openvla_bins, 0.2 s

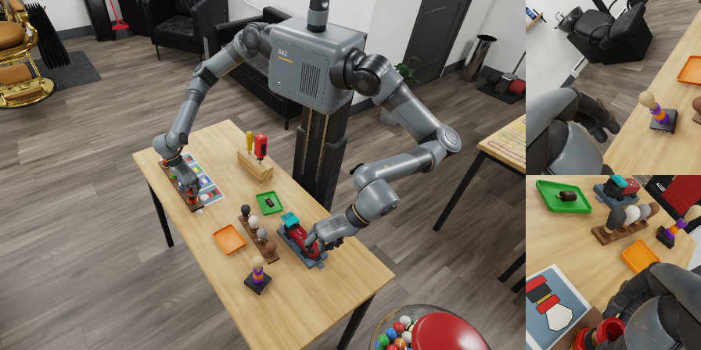R -296 58 1347, -8 67 74, 75 53 -39, 23, tips 16 27 123, 25 65 124, 6 67 125, -13 41 57. L 172 196 920, -2 72 69, 99 -10 12, 58, tips 17 -10 124, 27 -84 125, 6 -85 125, -13 -40 66. Base. Camera 1064, 1 -72 -69

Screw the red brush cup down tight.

128 129 127 128 192 189 21 128 128 128 128 128 128 128 128 128 128 128 128 128 128 128 128 128 128 155 128 128 128 128 128 128 128 128 128 128 128 128 128 128 128
